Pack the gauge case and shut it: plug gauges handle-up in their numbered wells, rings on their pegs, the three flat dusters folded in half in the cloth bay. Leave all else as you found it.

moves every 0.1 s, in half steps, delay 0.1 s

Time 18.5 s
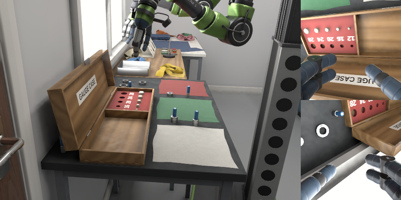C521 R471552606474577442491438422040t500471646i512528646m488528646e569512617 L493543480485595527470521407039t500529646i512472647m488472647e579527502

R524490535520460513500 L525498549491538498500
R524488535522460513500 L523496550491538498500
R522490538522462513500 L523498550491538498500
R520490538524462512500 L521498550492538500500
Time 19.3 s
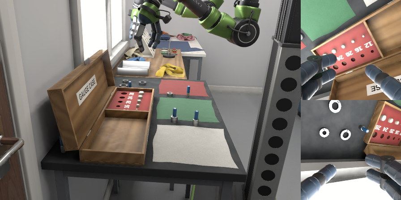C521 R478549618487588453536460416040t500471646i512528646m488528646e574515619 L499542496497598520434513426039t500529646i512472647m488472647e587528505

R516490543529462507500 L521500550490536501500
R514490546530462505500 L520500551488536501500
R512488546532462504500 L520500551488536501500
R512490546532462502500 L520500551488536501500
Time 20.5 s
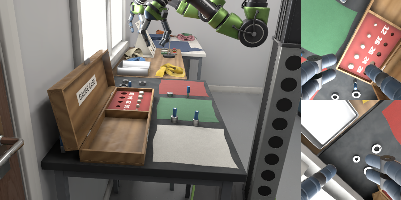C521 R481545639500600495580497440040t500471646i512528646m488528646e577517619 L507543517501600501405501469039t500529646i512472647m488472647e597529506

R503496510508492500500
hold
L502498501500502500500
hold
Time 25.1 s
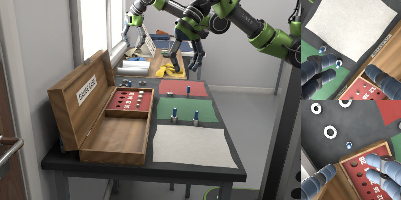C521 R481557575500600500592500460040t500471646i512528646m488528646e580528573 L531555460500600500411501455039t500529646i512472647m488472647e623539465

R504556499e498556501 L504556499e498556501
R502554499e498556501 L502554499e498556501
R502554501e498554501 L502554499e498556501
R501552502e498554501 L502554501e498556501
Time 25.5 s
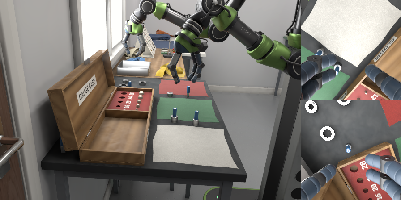C521 R482566575500600500592500460040t500471646i512528646m488528646e580535573 L531563460500600500411500455039t500529646i512472647m488472647e623546465

R502552501e498554501 L502554501e496556501
R502550499e496554501 L502552501e496556501
R502544499e496554499 L502544499e492556500
R502532499e494544500 L502532499e490548501
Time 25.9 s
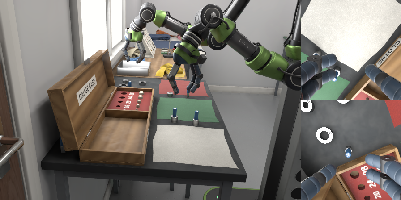C521 R481574575500600500592500460040t500471646i512528646m488528646e580544573 L531572460500600500411501455039t500529646i512472647m488472647e623555465

hold
hold
hold
hold
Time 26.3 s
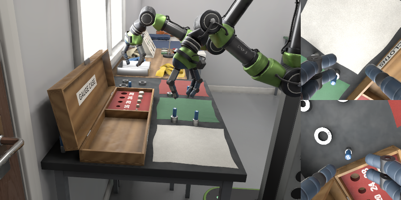C521 R481577575500600500592500460040t500471646i512528646m488528646e579550573 L531575460500600500411501455039t500529646i512472647m488472647e622561465

R501508498t500505500i500495500m500495500
R497516497
R492528494t500501500i500499500m500499500
R489538490t500507498i500495499m500495499
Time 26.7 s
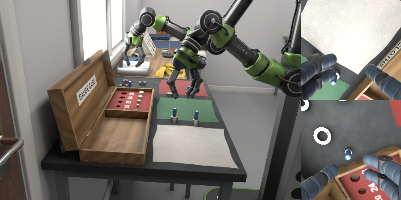C521 R481579574500600500592500460032t500475646i512524646m488524646e579550573 L531575460500600500411501455039t500529646i512472647m488472647e622561465

R486550487t500501500i500500501m500500501
R486556485t500505498i500496499m500496499
R486556487t500498501i500500501m500500501
R489550490
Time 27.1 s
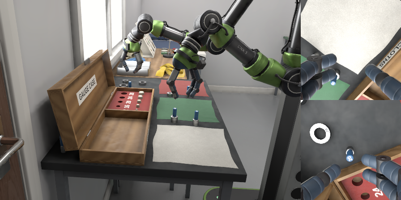C521 R479587572500600500592500460027t500478644i512522646m488522646e579550572 L531575460500600500411500455039t500529646i512472647m488472647e622561465

R492544494i500501500m500501500
R497540497
R499538498
R500538500
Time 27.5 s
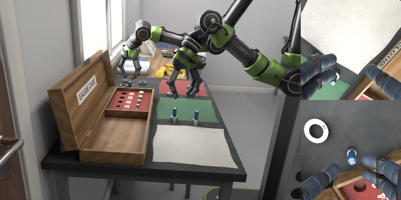C521 R477594571500600500592500460029t500476646i512523646m488523646e579549571 L531575460500600500411500455039t500529646i512472647m488472647e622561465

R502538499
R502536499
R502532499
R502524499
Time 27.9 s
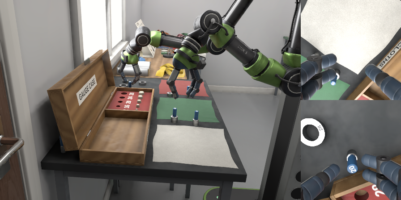C521 R477600571500600500592500460030t500476646i512523646m488523646e579550571 L531575460500600500411500455039t500529646i512472647m488472647e622561465

R502516499
hold
hold
hold
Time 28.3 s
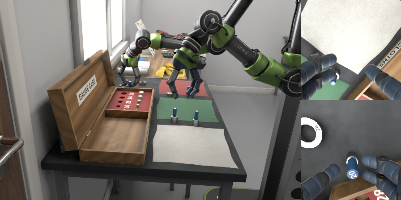C521 R477603571500600500592500460030t500476646i512523646m488523646e579550571 L531575460500600500411501455039t500529646i512472647m488472647e622561465

R502498501
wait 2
Rt500504500i500497500m500497500
Rt500505500i500496500m500496500
Rt500505500i500496500m500496500
Rt500505500i500496500m500496500
Rt500505500i500496500m500496500
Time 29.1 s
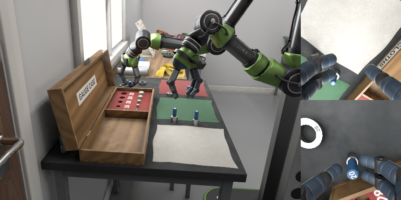C521 R477603571500600500592500460022t500480646i512520646m488520646e579550571 L531575460500600500411501455039t500529646i512472647m488472647e622561465

Rt500505500i500496500m500496500
Rt500505500i500496500m500496500
Rt500505500i500496500m500496500
Rt500505500i500496500m500496500
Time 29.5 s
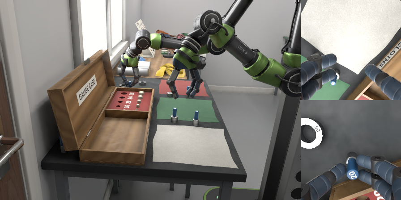C521 R477603571500600500592500460012t500486646i512515646m488515646e579550571 L531575460500600500411501455039t500529646i512472647m488472647e622561465

Rt500505500i500496500m500496500
Rt500500499i500496500m500501500
Rt500504498i500498499m500498499
Rt500509496i500495498m500494498
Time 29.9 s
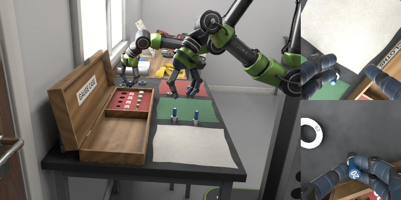C521 R477603571500600500592500460007t500489646i512512647m488513647e579550571 L531575460500600500411501455039t500529646i512472647m488472647e622561465

Rt500512495i500493497m500491497
Rt500509496i500494497m500493497
Ri500493497
hold
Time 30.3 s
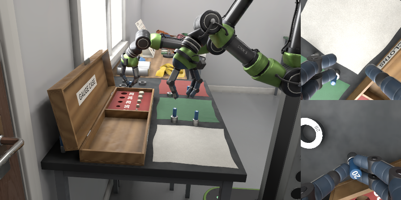C521 R477603571500600500592500460004t500491645i512512646m488512646e579550571 L531575460500600500411501455039t500529646i512472647m488472647e622561465

Rm500493498
Ri500492497
hold
Rt500508497m500492497
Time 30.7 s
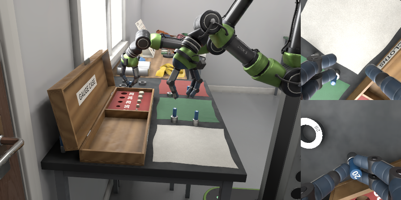C521 R477603571500600500592500460004t500491645i512512646m488512646e579550571 L531575460500600500411501455039t500529646i512472647m488472647e622561465

R502494499t500509496
R502486499
R502472499i500492497
R502458499i500491497m500492497
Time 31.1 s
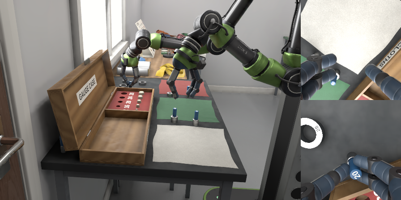C521 R477603571500600500592500460003t500491645i512512646m488512646e579550571 L531575460500600500411501455039t500529646i512472647m488472647e622561465

R502446499t500510496
R502438499m500491497
R500438494t500511495i500491496m500490496
R498440484
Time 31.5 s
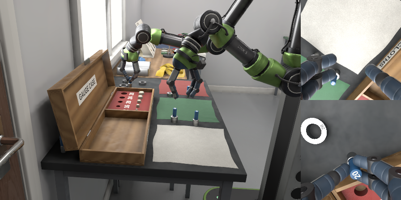C521 R477595571500600500592500460003t500491645i512511646m488512646e579550571 L531575460500600500411501455039t500529646i512472647m488472647e622561465

R495452466
R492468446499498498500
R489482428499498496500
R485492413
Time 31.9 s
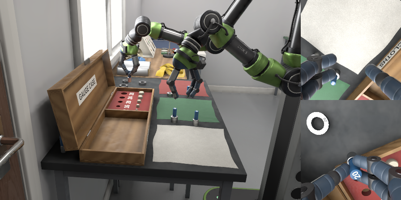C521 R476587567500600500592500461003t500492645i512511646m488512646e577548570 L531575460500600500411500455039t500529646i512472647m488472647e622561465

R485496405499500496500
R484498401497500497500
R484498399497500497500
R484498399497500497500
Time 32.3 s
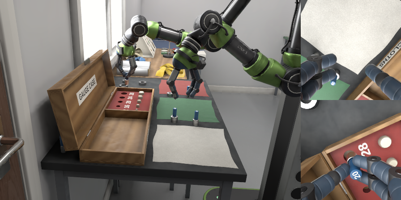C521 R474587552502600499592498461003t500492645i512511646m488512646e572545564 L531575460500600500411500455039t500529646i512472647m488472647e622561465

R483496403
R485498411
R488498423499500498500
R491500436499500496500
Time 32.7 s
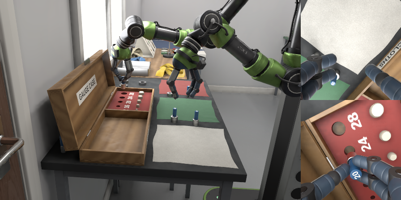C521 R471587536504600498592496461003t500492645i512511646m488512646e567539557 L531575460500600500411500455039t500529646i512472647m488472647e622561465

R493502450
R497510464
R497516474498500501500
R500524484
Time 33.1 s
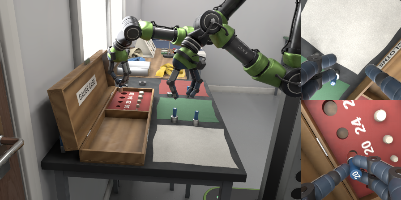C521 R469588527506600498592494461003t500492645i512511646m488512646e563535552 L531575460500600500411501455039t500529646i512472647m488472647e622561465

R500528492
R501532498
R502530499
R502528501t500510496
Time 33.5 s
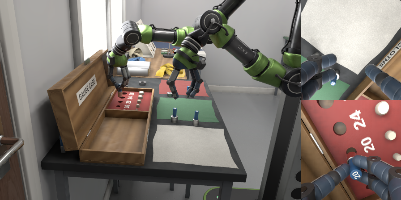C521 R469592524506600498592494461003t500492645i512511646m488512646e563534551 L531575460500600500411501455039t500529646i512472647m488472647e622561465

R502520501
hold
hold
hold
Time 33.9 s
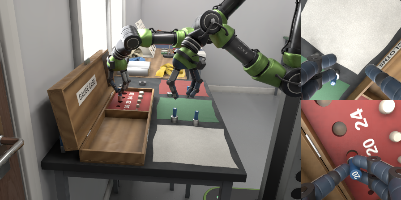C521 R469596524506600498592494461003t500491645i512511646m488512646e562534551 L531575460500600500411501455039t500529646i512472647m488472647e622561465

hold
R504500501
R504502501
R504506501
R502508501
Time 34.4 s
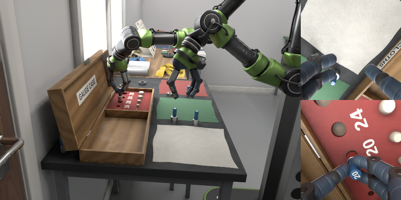C521 R469597524506600498592494461003t500491645i512511646m488512646e563534551 L531575460500600500411501455039t500529646i512472647m488472647e622561465

R502510501
R502510501
R502510501
R502510501
